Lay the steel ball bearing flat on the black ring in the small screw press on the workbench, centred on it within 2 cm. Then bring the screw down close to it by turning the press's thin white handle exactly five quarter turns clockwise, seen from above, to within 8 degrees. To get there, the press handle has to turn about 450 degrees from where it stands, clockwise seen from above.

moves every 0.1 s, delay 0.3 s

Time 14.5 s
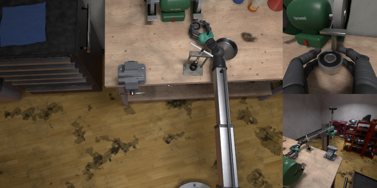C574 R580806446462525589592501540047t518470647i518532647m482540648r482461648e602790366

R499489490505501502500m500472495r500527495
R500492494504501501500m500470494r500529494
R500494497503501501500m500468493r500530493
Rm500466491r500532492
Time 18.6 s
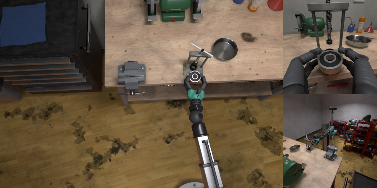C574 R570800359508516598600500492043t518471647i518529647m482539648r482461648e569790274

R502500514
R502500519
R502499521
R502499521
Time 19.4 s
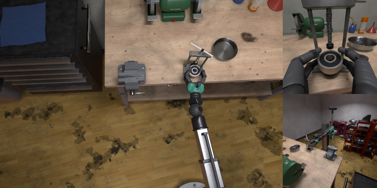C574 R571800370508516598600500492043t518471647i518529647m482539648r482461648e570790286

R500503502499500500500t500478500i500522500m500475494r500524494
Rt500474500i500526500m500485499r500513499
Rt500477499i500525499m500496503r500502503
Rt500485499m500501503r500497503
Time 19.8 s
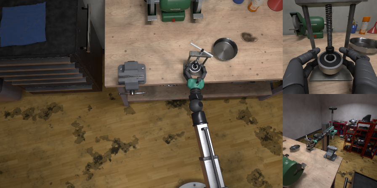C574 R571800375508516598600500492055t518464647i518535647m482540648r482461647e570790289

Rt500492499i500509499m500506503r500492503
Rm500511501r500488501
Rm500517499r500481498
Rm500519496r500481496
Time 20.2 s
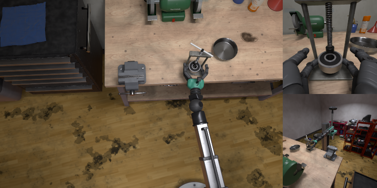C574 R571800374508517598600500492113t518436647i518564647m482541650r482459650e570790289

Rm500516496r500485496
hold
hold
R499500494500501500500
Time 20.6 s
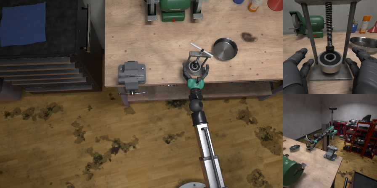C574 R571800374508517598600500492119t518432646i518567646m482560649r482438648e570790289

R499500486
R498499477
R497499472501500500500
R497499469
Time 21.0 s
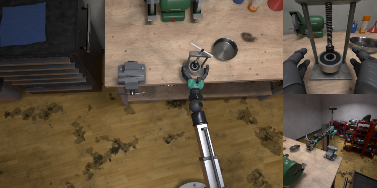C574 R571800373508517598600500492119t518432646i518567646m482567647r482433647e570790289

R498499471
R498499477
R498499484
R499500490
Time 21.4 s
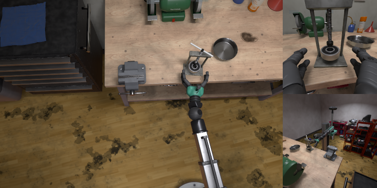C574 R570800362509517598600500491119t518432646i518567646m482567647r482433647e569790277

R500500494
hold
hold
hold
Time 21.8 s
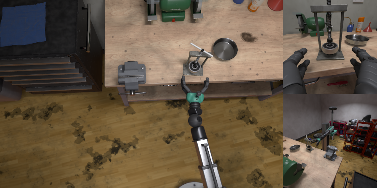C574 R569800354509516598600500491119t518432646i518567646m482567647r482433647e569790269

R500498500
R500495500
R500492500e500493500
R500488500e500489500
R500483500e500484500
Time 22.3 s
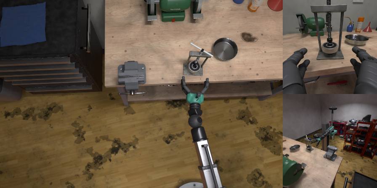C574 R569799353509516598600500491119t518432646i518567646m482567647r482433647e569789268

R500479500e500480500
R500476500e500479500
R500472500e500478499
R500472500500500500500e500479499
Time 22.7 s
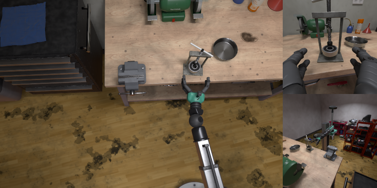C574 R569793353509516598600500491119t518432646i518567646m482567647r482433647e569782268

R499474500e500479499
R499474500e500479500
R500475500e501479500
R500476500e501479500
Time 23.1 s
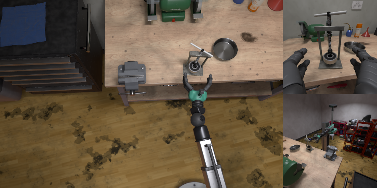C574 R569782353509514599600500491119t518432646i518567646m482567647r482433647e568772268

R500476500e501479500
R500476500e501479500
R500476500e501479500
R500476500e501479500
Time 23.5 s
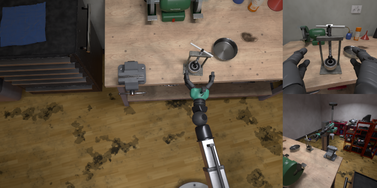C574 R569773353509514599600500491119t518432646i518567646m482567647r482433647e568764268

R500476500e501479500
R500476500e501479500
R500474500e500478500
R500475500e500479500
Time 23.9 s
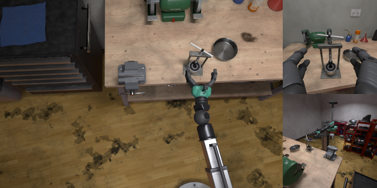C574 R569763353509514599600500491119t518432646i518567646m482567647r482433647e568754268

R500476500e500479500
R500476500e501479500
R500476500e501479500
R500475500e500479500
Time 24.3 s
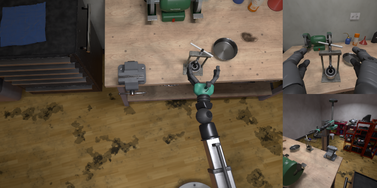C574 R569753353509514599600500491119t518432646i518567646m482567647r482433647e568744268

R500475500e500479500
R500476500e500479500
R500476500e500479500
R500478500e500479500
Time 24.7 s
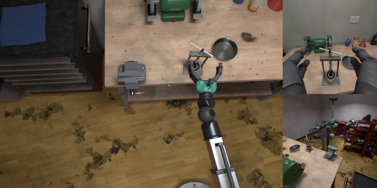C574 R569742353509514599600500491119t518432646i518567646m482567647r482433647e569732268

R500482500e501479500
R500487500e501484500
R500492500e500492500
R500497500
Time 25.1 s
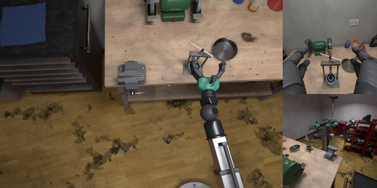C574 R569732353509515598600500491119t518432646i518567646m482567647r482433647e569722268

hold
hold
hold
R506501506499499498500t500494500i500507500m500507499r500493500
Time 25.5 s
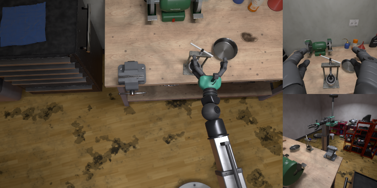C574 R569729353509516598600500491119t518432646i518567646m482567647r482433647e569719268

R512502513498499495500
R520504520497499492500
R525505526496498490500m500502500
R529506531496497488500
R532507534495497487500
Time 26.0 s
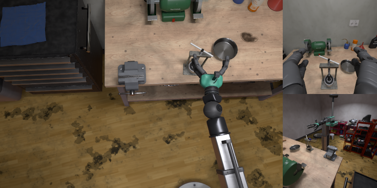C574 R572730356508517598600496492126t518427646i518573646m482572646r482427647e571720271

R532508535495497487500
R531508534495497487500
R530508534495497487500
R527509532494497487500
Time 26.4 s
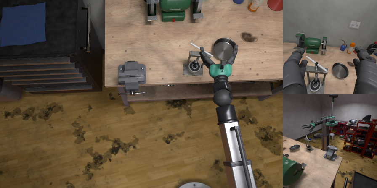C574 R584733369508521597598479497126t518426646i518574646m482575646r482426647e581720285

R519514524492497490500
R511518515490498494500
R503519506490499498500
R498518500490499500500
